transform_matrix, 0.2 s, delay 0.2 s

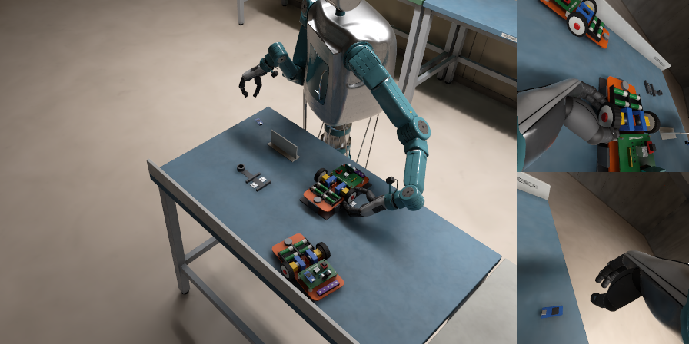R 390 -90 123, 7 6 -100, 89 -45 3, 21, tips 15 29 124, 24 65 125, 6 65 125. L 196 539 49, 26 -93 -27, -76 -36 54, 51, tips 16 -14 124, 23 -80 125, 6 -81 125. Base. Camera 896 1642 1389, -21 -69 -69, -95 30 0
right matrix: 0.445 0.893 0.067 0.390 0.891 -0.449 0.064 -0.090 0.087 0.031 -0.996 0.123; gripper: 0.021; thumb: 0.015 0.029 0.124; index: 0.024 0.065 0.125; middle: 0.006 0.065 0.125
left matrix: 0.603 -0.755 0.256 0.196 -0.061 -0.364 -0.930 0.539 0.796 0.545 -0.265 0.049; gripper: 0.051; thumb: 0.016 -0.014 0.124; index: 0.023 -0.080 0.125; middle: 0.006 -0.081 0.125
base: 0.000 0.000 0.000

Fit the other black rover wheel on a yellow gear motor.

right matrix: 0.445 0.893 0.067 0.390 0.891 -0.449 0.065 -0.090 0.087 0.031 -0.996 0.123; index: 0.024 0.066 0.125
left matrix: 0.602 -0.757 0.254 0.202 -0.061 -0.361 -0.931 0.524 0.796 0.545 -0.264 0.050; gripper: 0.036; thumb: 0.020 -0.058 0.108; index: 0.021 -0.056 0.120; middle: 0.007 -0.059 0.119
base: 0.000 0.000 0.001
